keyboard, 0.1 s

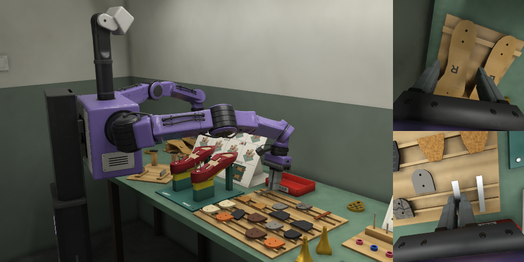R 279 564 1426, -15 98 -11, -60 0 80, 11. L -6 534 2122, 0 100 0, -71 -1 -70, 68. Base. Camera 621, -1 23 97, 100 3 0

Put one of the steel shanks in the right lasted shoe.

R> a12 r20 w2 i1 l1 x3
